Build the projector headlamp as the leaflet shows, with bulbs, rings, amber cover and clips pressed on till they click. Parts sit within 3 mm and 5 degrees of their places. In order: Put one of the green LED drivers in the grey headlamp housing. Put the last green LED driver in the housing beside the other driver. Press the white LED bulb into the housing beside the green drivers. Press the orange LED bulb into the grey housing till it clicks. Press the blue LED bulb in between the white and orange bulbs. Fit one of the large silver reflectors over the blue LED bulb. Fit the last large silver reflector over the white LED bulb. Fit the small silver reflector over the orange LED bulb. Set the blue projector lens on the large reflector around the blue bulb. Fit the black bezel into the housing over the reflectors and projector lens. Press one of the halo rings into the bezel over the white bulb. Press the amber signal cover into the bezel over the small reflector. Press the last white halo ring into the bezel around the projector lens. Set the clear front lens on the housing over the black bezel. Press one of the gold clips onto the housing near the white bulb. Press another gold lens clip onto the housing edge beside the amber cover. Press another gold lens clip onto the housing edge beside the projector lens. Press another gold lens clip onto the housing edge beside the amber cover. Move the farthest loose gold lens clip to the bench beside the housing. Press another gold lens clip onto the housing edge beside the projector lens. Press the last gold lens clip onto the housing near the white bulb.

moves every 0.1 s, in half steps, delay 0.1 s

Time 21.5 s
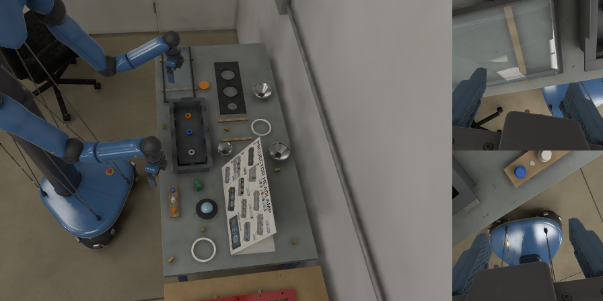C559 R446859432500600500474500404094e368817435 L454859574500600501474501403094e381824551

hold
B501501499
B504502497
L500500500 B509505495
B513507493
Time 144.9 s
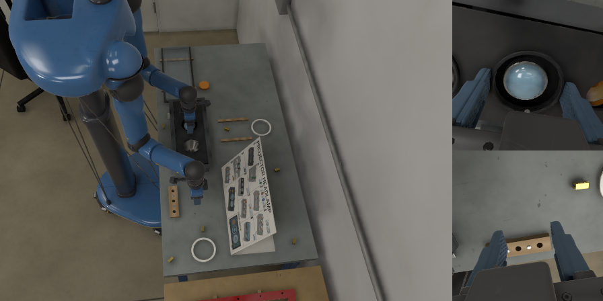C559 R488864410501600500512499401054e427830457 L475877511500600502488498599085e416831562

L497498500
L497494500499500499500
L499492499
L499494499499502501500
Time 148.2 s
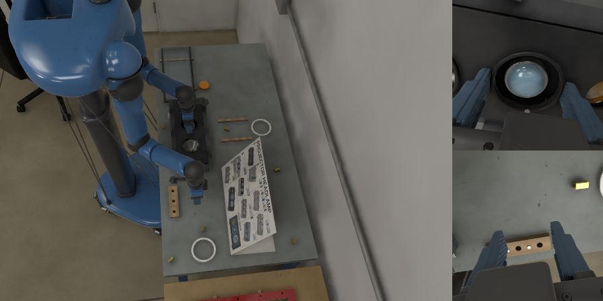C559 R488864410501600500512499401054e427830457 L475876511505600502489499599085e414831563

L500508500
L500508500
L500508500
L500506500
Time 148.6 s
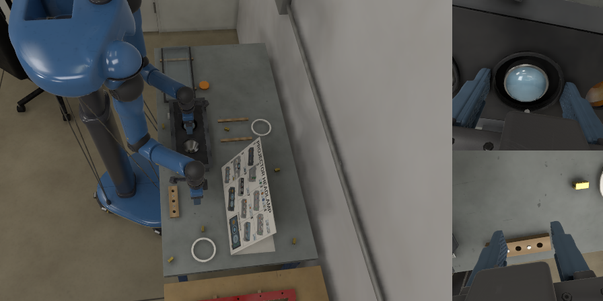C559 R488864410501600500512499401054e427830457 L475878511505600502489499599085e414831563

L500506500
L500506500
hold
hold
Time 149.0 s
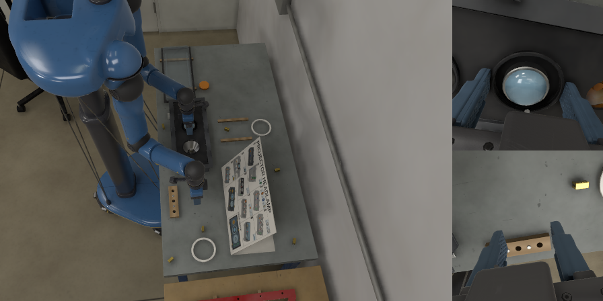C559 R488864410501600500512499401054e427830457 L475879511505600502489498599085e414830563

L500498500
hold
hold
hold
L500500500500500500510
L500500500500500500508
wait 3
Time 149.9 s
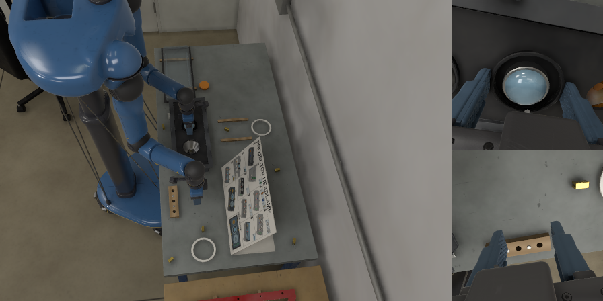C559 R488864410501600500512499401054e427830457 L475879511505600502489498599089e414831563

hold
R500502494 L500492500
R504512475 L500472503499498499500
R509524454 L502454511499496499479
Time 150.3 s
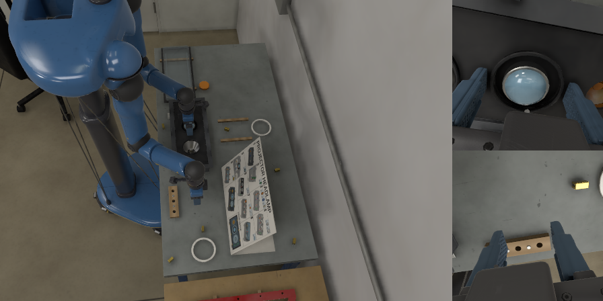C559 R488864410501600500512499401054e427830457 L475879511505600502489498599093e414831563

R512536433 L507454531500494500500
R514544420 L512464554500490503500
R515546416 L518480579500484503500
R515546416499500501500 L521492597501482501500
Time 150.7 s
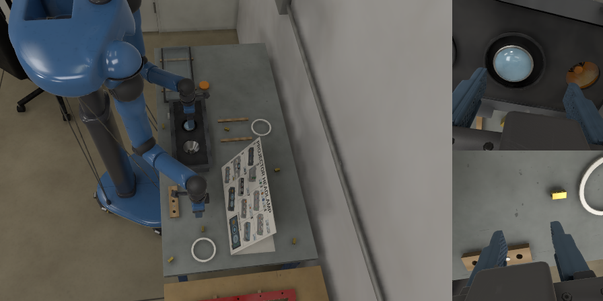C559 R490872396501600500512500401054e434830451 L477869518505600501484499599088e413830564

R515544416 L522498604500480500500
R515544416 L521502606499480501500
R515546416 L522502604501480501500
R514542420499500501500 L522506604501478501500
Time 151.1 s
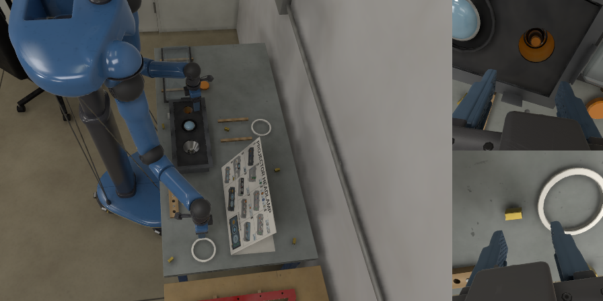C559 R494883375501600500512500401054e445827436 L482869543503600501467500595072e406830564

R512534435 L524518603501480501500
R509524454 L522530602501480501500
R504510478 L522538599500480500500
L521546597500482500500
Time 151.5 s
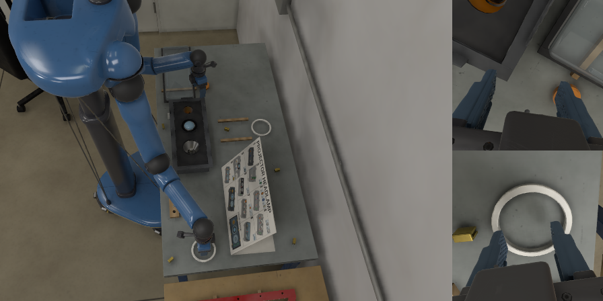C559 R496890363500600500512500401054e450824427 L487873565501600501453500588072e408830561

L520554593500482500500
R501500501500500500500 L517556584500484500500
R500500500 L515548567501488501500
L512534549501490501500
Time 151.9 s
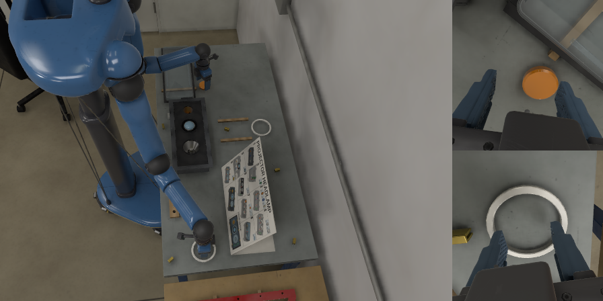C559 R496890363500600500512500401054e450824427 L490884584500600499442501582072e415831561

L506516524
R500500500
L500500500
hold
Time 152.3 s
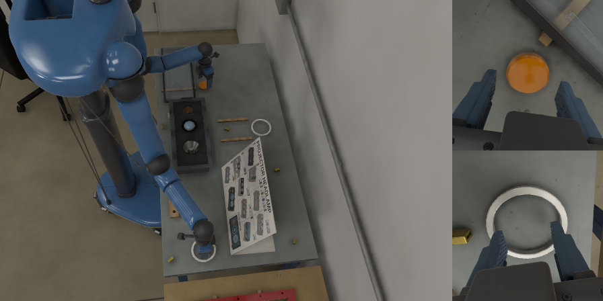C559 R496890363500600500512500401054e450824427 L492887589500600500440500580072e417831562

hold
hold
R501500499 L501500499
R501500499
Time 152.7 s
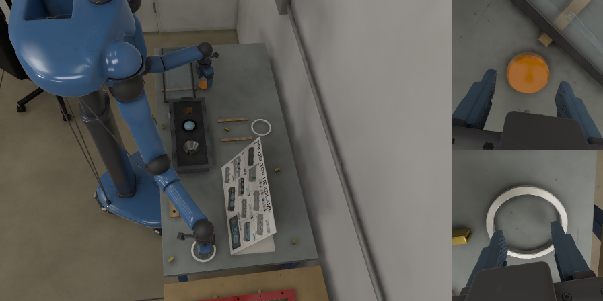C559 R496890363500600500512500401054e450824427 L492888589500600500440500580072e417831562

hold
hold
R501508501
R501518504
R501520504
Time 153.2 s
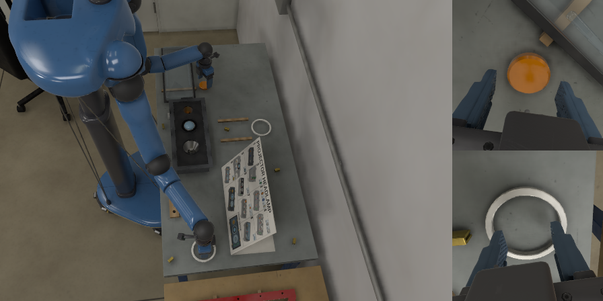C559 R496891362500600500512500401054e450824427 L492888588500600500440500580072e417831562

R500516500
R500510500
R500504500500500500526
R500502500
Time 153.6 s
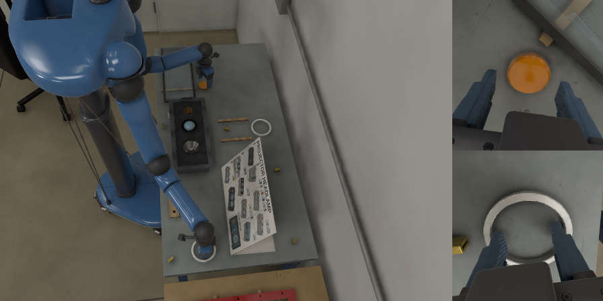C559 R497895363500600500512500401054e450824427 L492888588500600500440500580072e417831562

R500502500
hold
hold
hold
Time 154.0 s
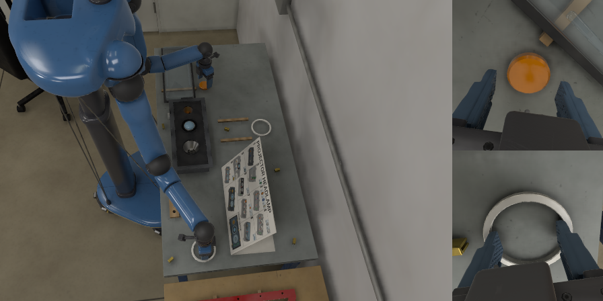C559 R497895363500600500512500401067e450824427 L492888588500600500440500580072e417831562

hold
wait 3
R498476504
R499454514
R503452536
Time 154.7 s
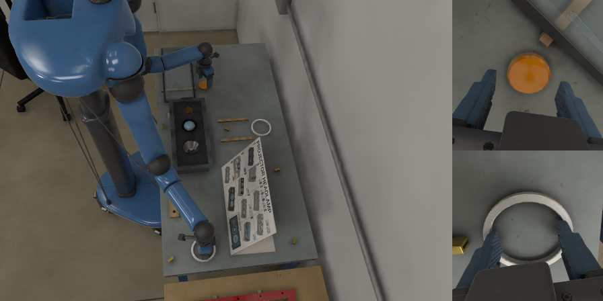C559 R497893363500600500512500401068e450824427 L492888588500600500440500580072e417831562

R502460558
R502468582
R501476599
R498478605
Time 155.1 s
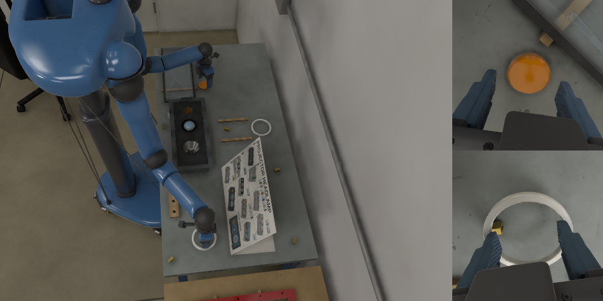C559 R497883378500600499512499401068e443828440 L492888588500600500440500580072e417831562

R496478606
R495478605501500499500
R492480604
R491480606
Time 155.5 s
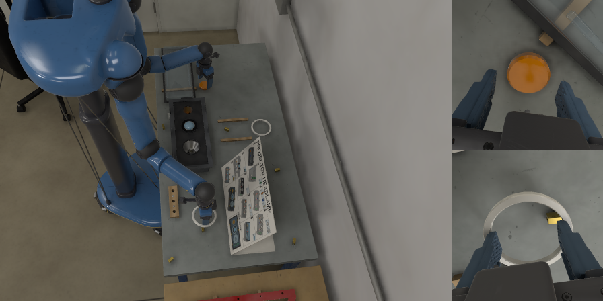C559 R496879398500600499512499401068e436830450 L492888588500600500440500580072e417831562

R488478606
R487478604
R485480605
R482482605
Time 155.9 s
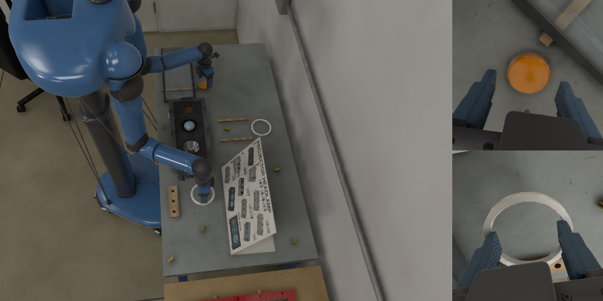C559 R493873424500600499512499401068e421830458 L492888588500600500440500580072e417831562

R481484604
R478492604
R477498605
R474502605
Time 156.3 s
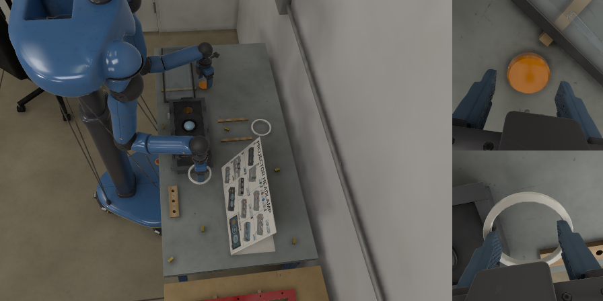C559 R489871447500600499512499401068e410828456 L492888588500600500440500580072e417831562

R471504605
R470510603
R470516598
R475516582
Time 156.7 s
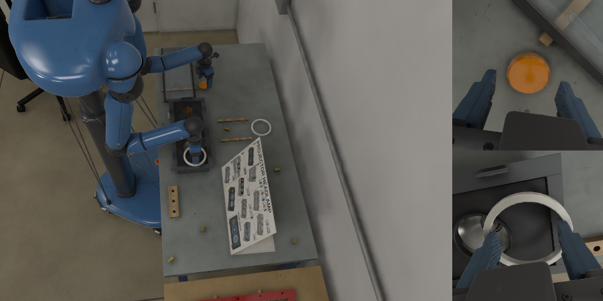C559 R483872467500600499513499401068e407827449 L492888588500600500440500580072e417831562

R480514561
R488510535
hold
hold
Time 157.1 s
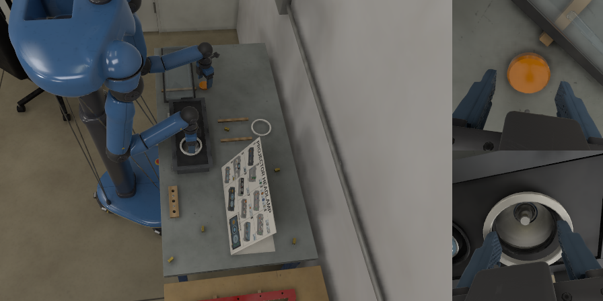C559 R478874480500600499513499401068e409827443 L492888588500600500440500580072e417831562

hold
hold
hold
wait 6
R500502503
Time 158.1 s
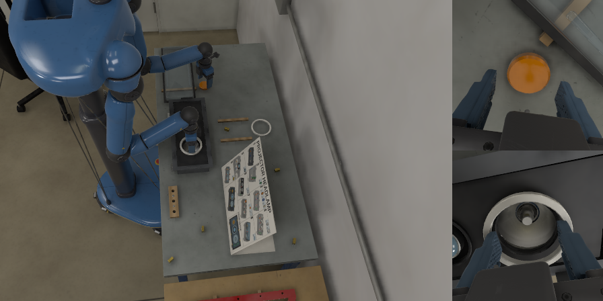C559 R479875480500600500512500401069e409827443 L492888588500600500440500580072e417831562

R501506504
R501510501
R500512500
R500510500
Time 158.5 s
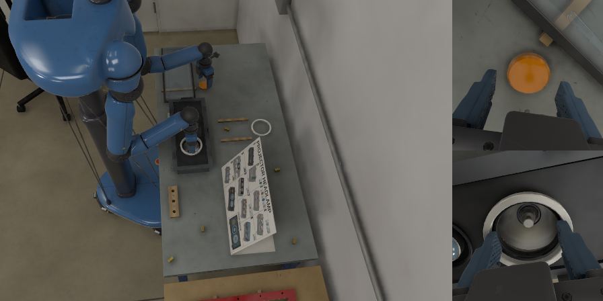C559 R479876481500600500512500401069e409827443 L492888588500600500440500580072e417831562

R500508500
R500506500
hold
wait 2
R499504499
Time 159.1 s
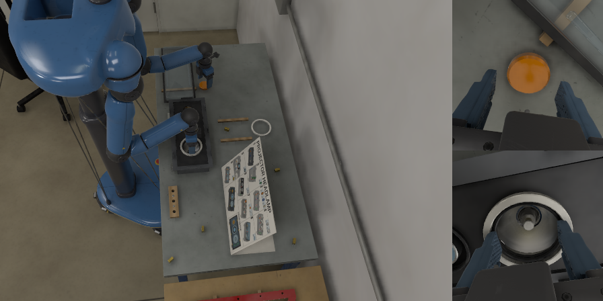C559 R479878481500600500512500401069e409827443 L492888588500600500440500580072e417831562

R499508499
R499512499
R497518497
R497522497
R497526497
R497530497
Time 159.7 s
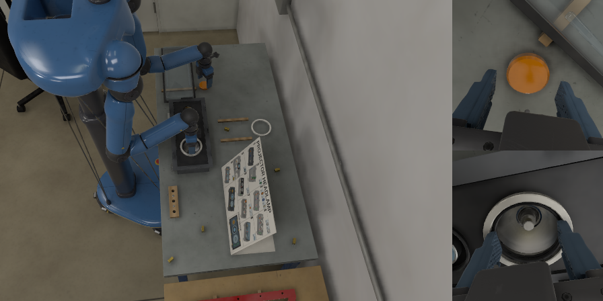C559 R479878481500600500512500401068e409827443 L492888588500600500440500580072e417830562

R496534496
R503500500
R501500499
hold
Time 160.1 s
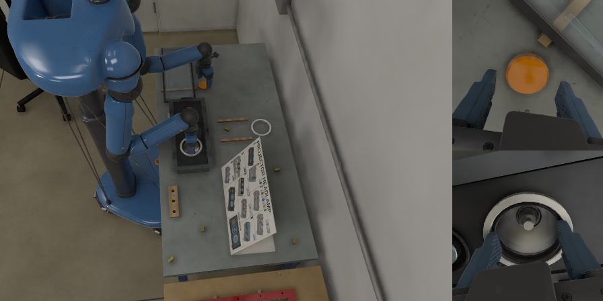C559 R479878481500600500513500401068e409828443 L492888588500600500440500580072e417831562

hold
hold
hold
hold
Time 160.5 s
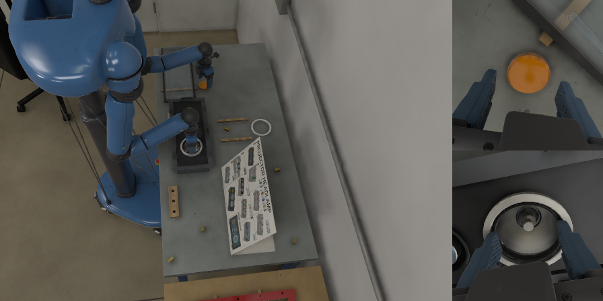C559 R479878481500600500513500401068e409827443 L492888588500600500440500580072e417831562

hold
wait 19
R499500501500500500492
hold
hold
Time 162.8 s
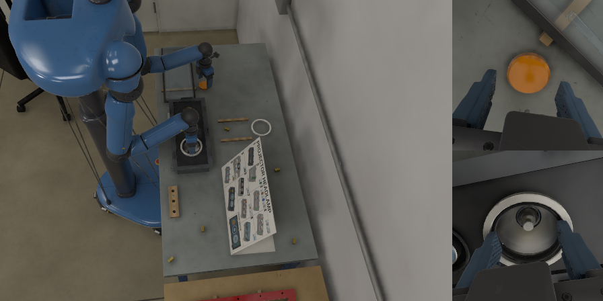C559 R479878481500600500512500401069e409827443 L492888588500600500440500580072e417831562

hold
hold
hold
R500496500 L500500500500498500500
R503480497 L502500496500490500500
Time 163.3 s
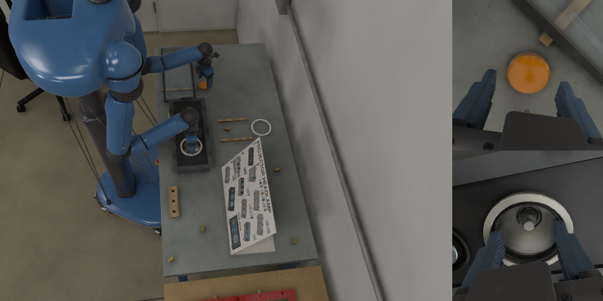C559 R479878481500600500513500401061e409827443 L492888588500600500440500580072e417831562

R507464493501500499493 L502500493500480500500
R519460485 L502500490500470500500
R532466476 L503500489500464500500
R551472464 L503500489500462500500
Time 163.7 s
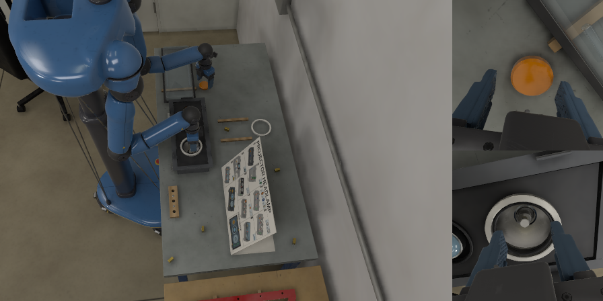C559 R482871479501600501513501401054e410828445 L492888587500600500426500568072e416831561

R564478455 L503500489500462500500
R569480451499500499500 L503500492499462501500
R565480452 L503500492499462501500
R551482461 L502500493500462500500
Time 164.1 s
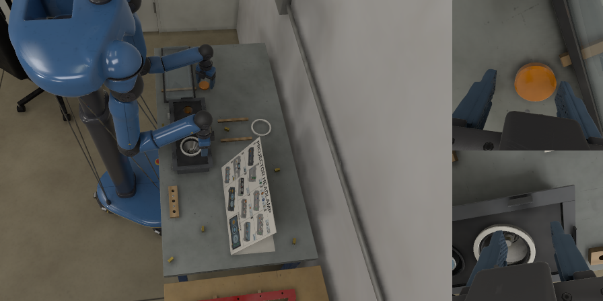C559 R495866469501600501513501401054e418830452 L493888585500600499410500544072e416831561

R535488473499500499500 L500498494501462501500
R518494487 L500498494501464501500
R504498496 L500500494500464500500
L500500494500462500500
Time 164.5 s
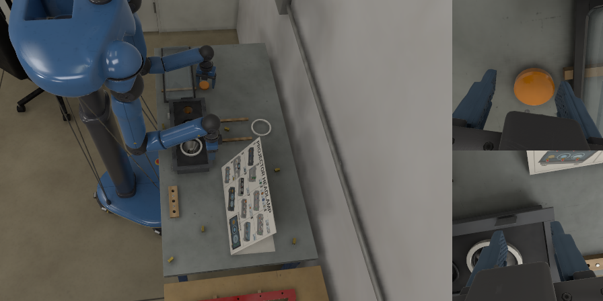C559 R502864464502600501513500401054e426830454 L493888583500600500401500516072e417831561

L502500496500462500500
L500500497500462500500
L499500499500462500500
L500498500500462500500
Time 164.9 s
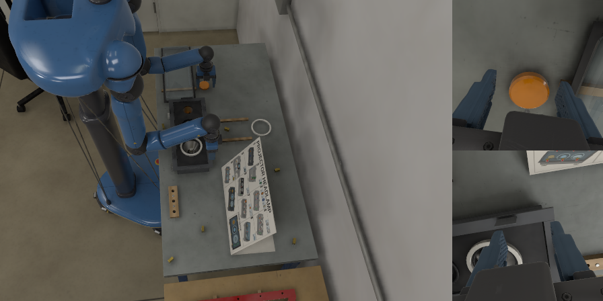C559 R502864464502600500513500401054e426830454 L493888582500600500401500483072e416831561

L500498500500462500500
L500500500500462500500
L499500501500464500500
L499500501500464500500
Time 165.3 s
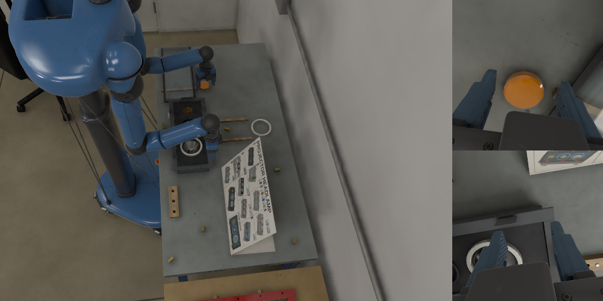C559 R502864464502600500513500401054e426830454 L493888582500600500409500459072e416831561

L498500504499462501500
L498500504499462501500
L498498504500462500500
L497500506500462500500
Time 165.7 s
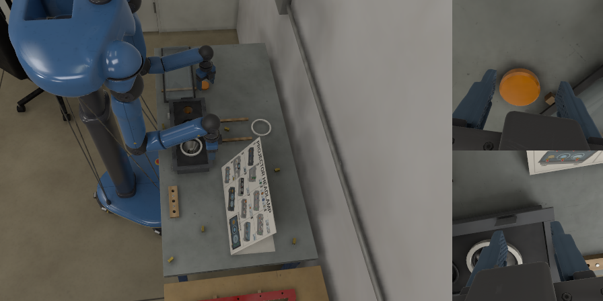C559 R502864464502600500513500401054e426830454 L493888583500600500427500432072e416831561

L497500508501462501500
L497500508501464501500
L498498507500464500500
L497500508500462500500
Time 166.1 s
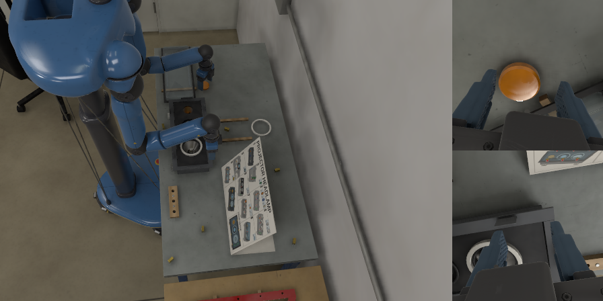C559 R502864464502600500513500401054e426830454 L492888585500600500449500414072e416831561

L495500510500462500500
L495500510500462500500
L497498511500464500500
L495500510500470500500
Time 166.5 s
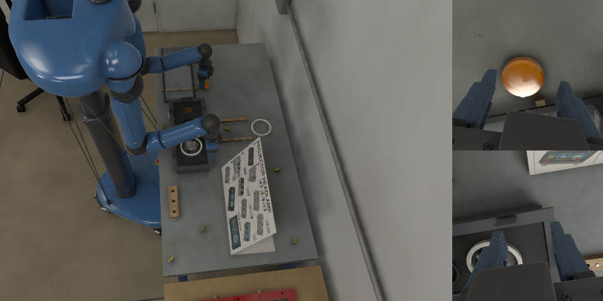C559 R502864464502600500513500401054e426830454 L492888587500600500473500404072e416831561

L498500507500478500500
hold
hold
L499502501
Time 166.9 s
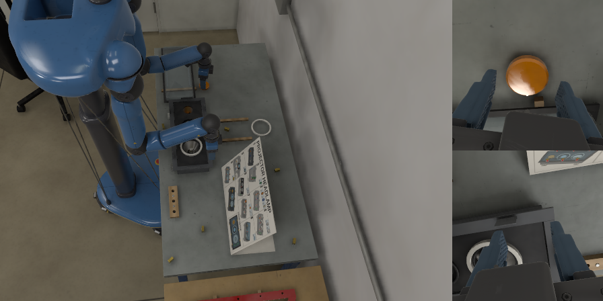C559 R502864464502600500513500401054e426830454 L491888588500600500486500401072e416831561

L499512501500500500500
L499526499
L499530499
L500528500
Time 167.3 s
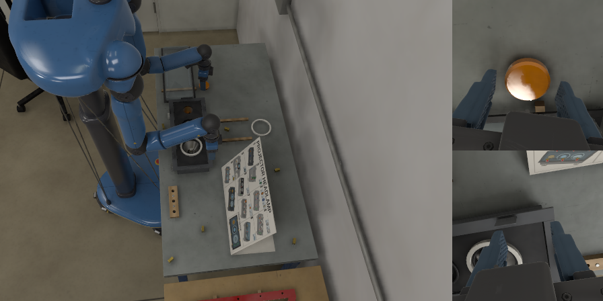C559 R502864464502600500513500401054e426830454 L491892588500600500486500401072e416831561

L500516500
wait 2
L500500500500500500460
L500500500500500500460
L500500500500500500460
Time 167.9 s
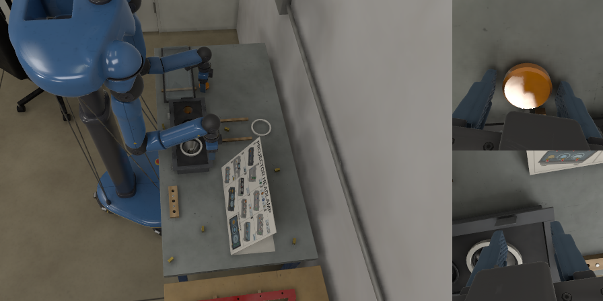C559 R502864464502600500513500401054e426830454 L491895588500600500486500401072e416831561

hold
L500500500500500500460
L500498500500500500460
L500498500500500500490
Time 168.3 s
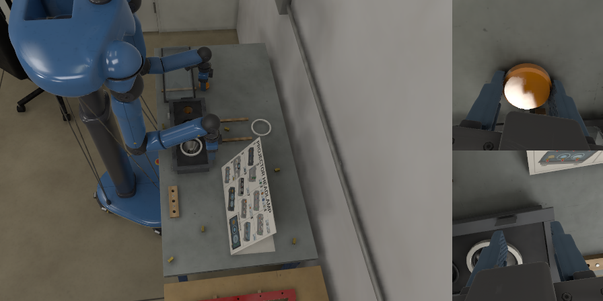C559 R502864464502600500513500401054e426830454 L491895588500600500486500401054e416831561

L500500500500500500490
L500500500500500500490
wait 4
L497476497
L495452488500498500500
L487444468500494500500
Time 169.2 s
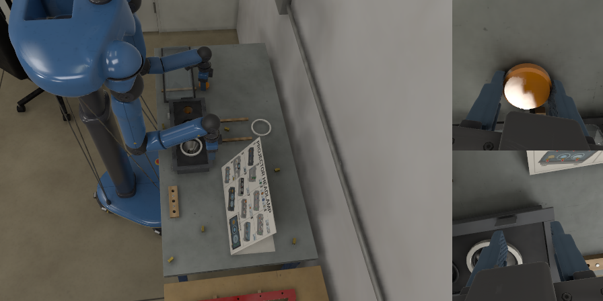C559 R502864464502600500513500401054e426830454 L491891588500600500486500401054e415831561

L480446448500492503500
L474446429500490503500
L470448419499490501500
L469450415499488501500
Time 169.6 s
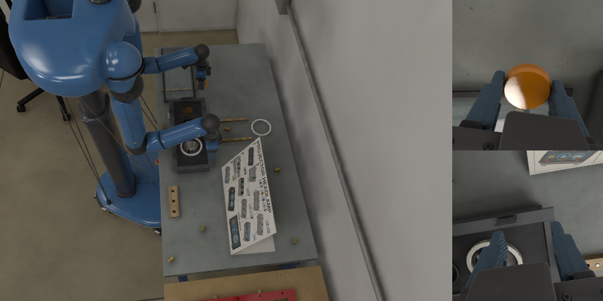C559 R502864464502600500513500401054e426830454 L487880577500600501492501400054e410830560

L469454412499488501500
L466470409499488501500
L465488405497486500500
L465504405499486501500
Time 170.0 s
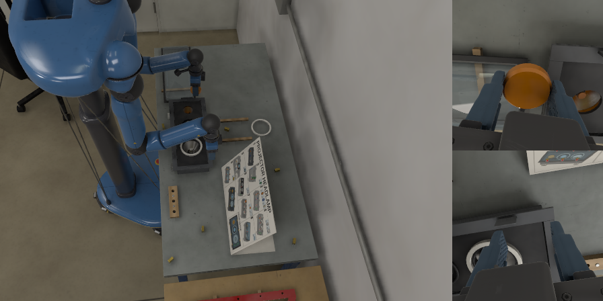C559 R502864464502600500513500401054e426830454 L480871558500600501501501400054e402830562

L467516408499488501500
L471524424499490501500
L480524445497492500500
L490516471
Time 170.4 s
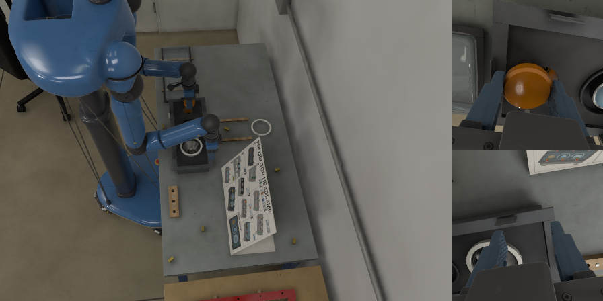C559 R502864464502600500513500401054e426830454 L473874539500600501510501400054e400829568

R500500500 L496506490
L499500499500498500500
hold
hold
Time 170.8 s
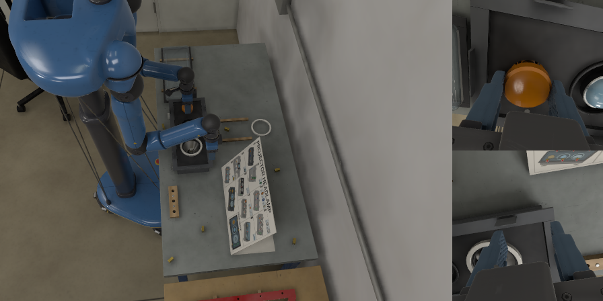C559 R502864464502600500513500401054e426830454 L472876536500600500512500401053e400829569

hold
L501502501
L503504500
L503508500
L500510500
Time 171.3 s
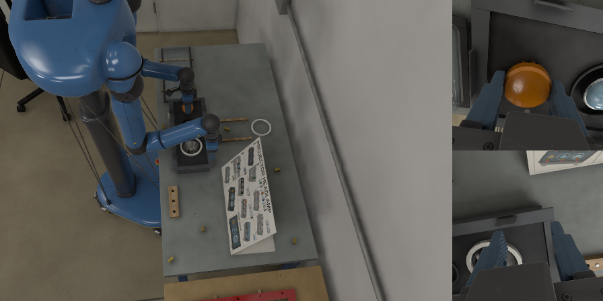C559 R502864464502600500513500401054e426830454 L472876536500600500513500401053e400829569

L500508500
L500508500
hold
hold
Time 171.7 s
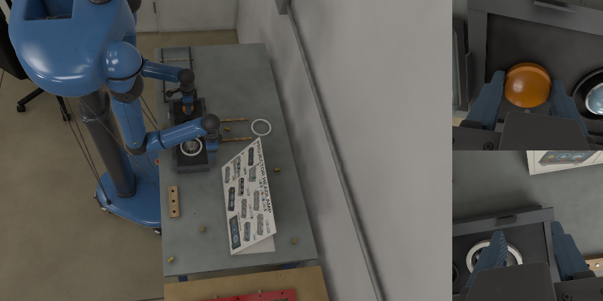C559 R502864464502600500513500401054e426830454 L472878536500600500513500401053e400829569

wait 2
L499506501
L499510501
L499514501
L497518503
